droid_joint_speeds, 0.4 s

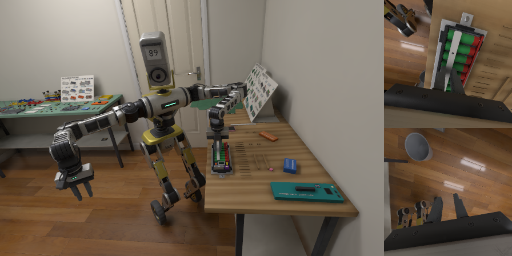R joints 63 88 -51 88 -91 102 10, 361 -539 92, 0 0 -100, -17 -99 0, 27. L joints 98 31 -98 105 -85 85 32, 414 93 44, 0 0 -100, 65 76 0, 13. Torso joints 312. Base. Camera 1044 -454 612, -75 47 -46, 57 82 -9

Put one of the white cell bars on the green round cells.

[0.00, 0.00, 0.00, 0.00, 0.00, 0.00, 0.00, 0.76, 0.00, 0.00, 0.01, 0.00, 0.01, 0.01, 0.00, 0.75, 0.000, 0.000, 0.000, 0.000]
